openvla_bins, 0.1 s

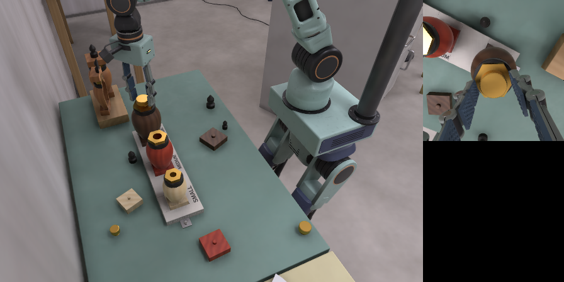R -201 -131 960, 1 71 70, -91 -29 30, 50. Base. Camera 1673, 0 -71 -70

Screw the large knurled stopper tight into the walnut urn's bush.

128 128 128 128 97 98 92 128 128 128
